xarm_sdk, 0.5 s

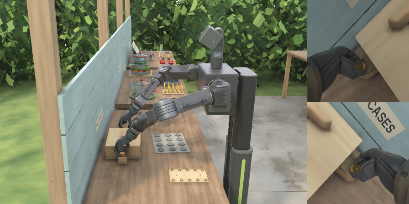R 563 -215 59, 0 0 -100, 99 11 0, 20, tips 10 22 104, 22 54 105, 4 56 105, -8 35 47, -18 34 43. L 561 121 59, 0 0 -100, -100 0 0, 21, tips 15 -22 104, 19 -56 105, 3 -55 104, -9 -35 47, -18 -35 43. Base. Camera 437 1704 882, -3 -95 -32, -100 3 0
right.set_servo_cartesian([562.9, -215.1, 59.5, 179.9, 0.0, 96.2])
right.set_gripper_position(216)
right.move_thumb(9.8, 22.0, 104.2)
right.move_index(21.5, 54.4, 105.2)
right.move_middle(3.7, 55.8, 105.4)
right.move_ring(-8.1, 34.9, 47.3)
right.move_little(-18.1, 34.4, 43.1)
left.set_servo_cartesian([560.8, 120.5, 58.9, 179.8, -0.1, -89.8])
left.set_gripper_position(220)
left.move_thumb(15.1, -22.2, 104.4)
left.move_index(19.3, -56.4, 105.1)
left.move_middle(3.3, -54.8, 104.4)
left.move_ring(-8.6, -35.1, 47.2)
left.move_little(-18.3, -34.9, 42.7)
base.move(0.0, 0.0, 0.0)

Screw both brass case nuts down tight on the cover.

right.set_servo_cartesian([563.3, -214.7, 59.6, 179.9, -0.1, 91.0])
right.set_gripper_position(62)
right.move_thumb(21.5, 57.1, 87.2)
right.move_index(16.8, 35.3, 97.2)
right.move_middle(4.1, 37.8, 97.3)
right.move_ring(-9.1, 36.1, 47.1)
right.move_little(-17.9, 34.7, 43.3)
left.set_servo_cartesian([561.2, 120.7, 59.2, 179.6, -0.1, -94.0])
left.set_gripper_position(60)
left.move_thumb(12.1, -55.2, 89.4)
left.move_index(17.9, -39.6, 99.2)
left.move_middle(4.1, -41.3, 98.3)
left.move_ring(-8.8, -35.3, 47.1)
left.move_little(-17.9, -34.9, 42.5)
